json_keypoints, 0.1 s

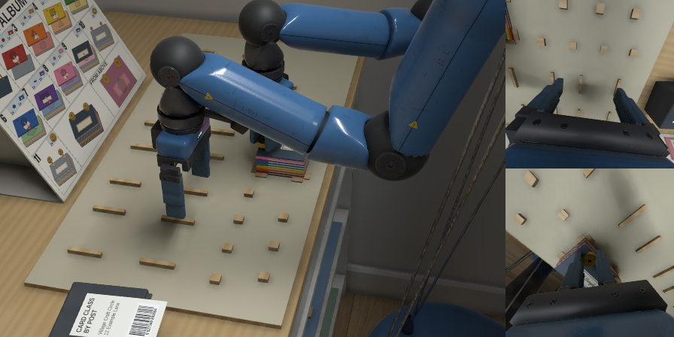R 427 23 68, 0 0 -100, 88 -47 0, 25. L 494 226 102, 0 0 -100, 4 100 0, 94. Base. Camera 106 1167 918, 23 -76 -61, -96 -27 -2
{"right": {"points": [427.0, 23.7, 188.5, 407.0, 34.1, 68.5, 446.8, 12.9, 68.5]}, "left": {"points": [493.4, 226.1, 221.9, 495.9, 282.9, 101.8, 491.2, 169.0, 101.9]}, "base": [0.0, 0.0, 0.000]}

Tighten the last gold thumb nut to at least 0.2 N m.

{"right": {"points": [427.3, 23.7, 188.2, 404.3, 43.0, 68.2, 449.9, 4.0, 68.2]}, "left": {"points": [493.8, 226.1, 222.0, 496.3, 282.9, 102.0, 491.6, 169.0, 102.1]}, "base": [0.1, 0.1, 0.000]}
